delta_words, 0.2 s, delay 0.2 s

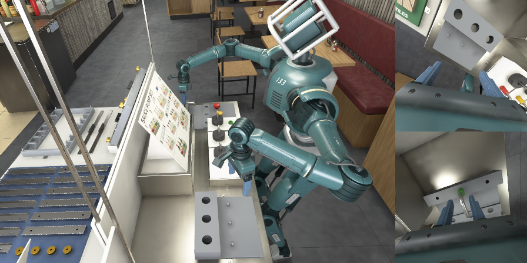R -122 783 1326, -5 100 0, 11 0 99, 36. L 98 662 581, 0 100 -1, -34 1 94, 90. Base. Camera 913, -4 61 79, 100 6 0

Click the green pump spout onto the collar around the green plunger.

R left 3 down 46 L right 0 tipaway 0
